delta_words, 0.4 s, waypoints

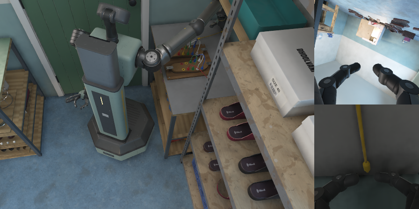R 563 1285 1522, 33 91 24, -40 -10 91, 22, tips 0 -21 129, 23 103 129, 0 19 131, -23 103 129. L -544 1682 1043, -25 7 -97, 93 30 -22, 21, tips 0 20 145, 23 -101 130, 0 -19 147, -23 -102 129. Base. Camera 2089, 4 84 54, 100 -4 0

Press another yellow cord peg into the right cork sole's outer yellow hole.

R left 2 down 10 away 3 tipaway 0 close 1t500500500i500500500m500500500r500500500 L right 0 tipaway 0 close 1t500499500i500498499m500501500r500500500 B500500500
